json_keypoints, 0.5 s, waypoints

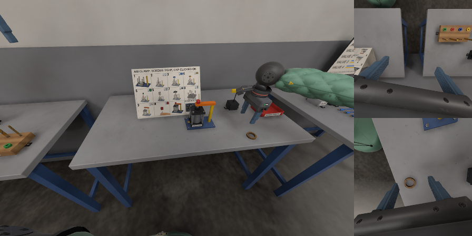R 628 -292 128, 0 0 -100, 97 23 0, 70. L 546 656 448, 0 0 -100, 0 100 0, 110. Base. Camera 143 10 500, 76 8 -65, 10 -99 0
{"right": {"points": [628.0, -292.7, 248.1, 584.7, -303.0, 127.9, 672.0, -282.0, 128.2]}, "left": {"points": [545.8, 655.9, 568.1, 545.6, 720.6, 448.0, 545.6, 590.6, 448.3]}, "base": [0.0, 0.0, 0.000]}

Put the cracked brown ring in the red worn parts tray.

{"right": {"points": [614.8, -352.8, 164.2, 571.2, -363.4, 44.2, 658.5, -342.4, 44.2]}, "left": {"points": [546.3, 655.2, 567.9, 546.1, 720.1, 447.8, 546.2, 590.1, 447.9]}}
